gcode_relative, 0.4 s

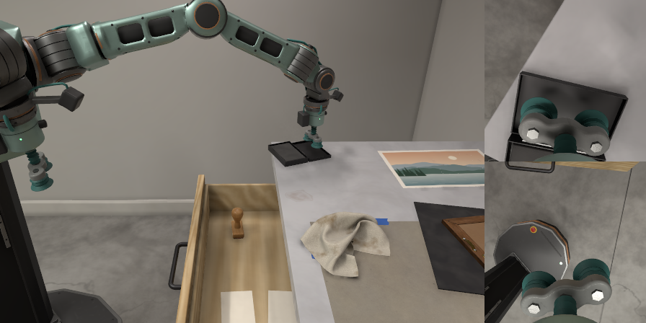R 460 20 1086, -1 15 -99, 91 -40 -7, 40. L 459 757 887, 0 1 -100, 91 -42 -1, 40. Camera 1083 -172 1426, -61 63 -48, 72 70 0

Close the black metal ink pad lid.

T1 G91 G1 X0.0 Y-0.2 Z0.0
T2 G91 G1 X1.8 Y1.1 Z-2.3 A-0.4 B0.4 C0.5 S40.0
